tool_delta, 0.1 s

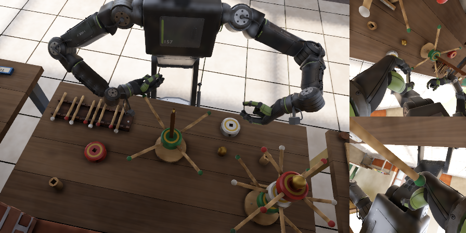R -25 892 748, 77 -49 41, 31 85 42, 30, tips 15 25 125, 24 69 126, 6 69 126, -10 40 66, -22 39 59. L 302 795 528, -86 21 46, -9 -96 27, 30, tips 15 -24 124, 23 -70 126, 7 -69 125, -10 -40 66, -21 -39 60. Base. Camera 1073, 4 85 52, 100 -5 0

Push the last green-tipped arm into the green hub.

R508498502500500500501t500500500i500500500m500500500r500500499l501500500 L500500500500500500499t500500500m500500500r500500500l500500499 B500500500
